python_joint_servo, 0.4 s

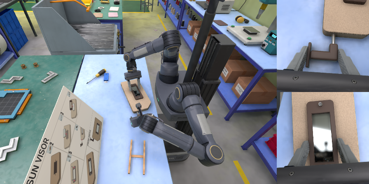R joints -72 66 -76 119 75 77 34, 343 -1 40, -13 46 -88, 96 28 0, 56. L joints 94 84 99 122 116 -74 -49, 349 247 20, 18 -68 -71, -97 -26 1, 60. Torso joints 455. Camera 416 802 787, -9 -71 -70, -100 9 4
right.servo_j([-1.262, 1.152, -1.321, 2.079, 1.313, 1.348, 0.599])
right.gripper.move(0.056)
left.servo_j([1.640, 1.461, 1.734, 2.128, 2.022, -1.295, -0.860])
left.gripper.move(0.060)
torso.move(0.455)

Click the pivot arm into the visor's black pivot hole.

right.servo_j([-1.257, 1.164, -1.306, 2.078, 1.318, 1.338, 0.584])
right.gripper.move(0.046)
left.servo_j([1.621, 1.457, 1.725, 2.139, 2.010, -1.278, -0.834])
left.gripper.move(0.050)
torso.move(0.454)
